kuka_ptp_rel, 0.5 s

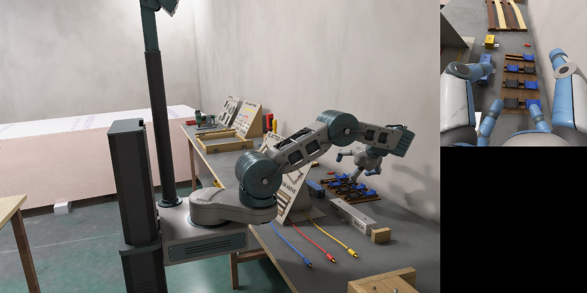R joints 42 -40 58 59 -67 31 93, 682 147 158, 9 79 -61, 77 -44 -46, 101, tips 0 -62 157, 93 0 158, 0 58 157, -41 0 157. Torso joints 575. Base. Camera -97 -925 597, 21 95 -25, 97 -23 -7

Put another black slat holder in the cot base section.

PTP_REL {A1 -2.87, A2 1.62, A3 7.75, A4 -3.19, A5 0.34, A6 -0.99, A7 -5.32}
GRIP(101.5)
SET_torso({t1 -0.9})
